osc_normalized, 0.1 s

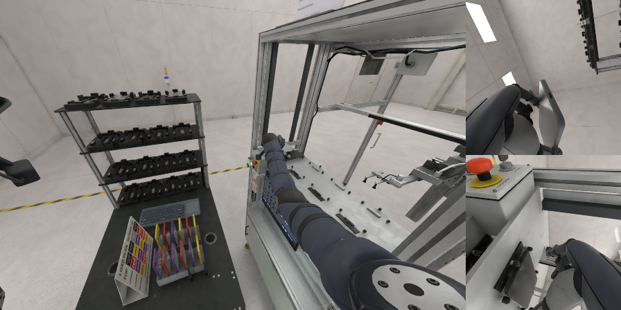R 663 -668 378, -24 -76 -60, 95 -30 0, 72, tips 15 -12 123, 15 106 124, 6 43 74, -10 40 66, -21 39 59. L 556 239 777, 64 75 -18, -73 52 -43, 48, tips 16 -4 125, 15 -88 126, 6 -45 63, -10 -43 56, -22 -42 51. Base. Head -29 32. Camera 129 -43 823, 75 -41 -52, -48 -88 0

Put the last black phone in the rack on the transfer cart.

[-0.001, -0.025, -0.020, 0.000, 0.000, 0.000, -0.50, 0.000, 0.000, 0.000, 0.000, 0.000, 0.000, 0.000, 0.000, 0.000, 0.000, 0.000, 0.000, 0.000, 0.000, 0.000, 0.000, 0.000, 0.000, 0.000, 0.000, 0.000, 0.32, 0.000, 0.000, 0.000, 0.000, 0.000, 0.000, 0.000, 0.000, 0.000, 0.000, 0.000, 0.000, 0.000, 0.000, 0.000, 0.000, 0.000, 0.000, 0.000, 0.000]
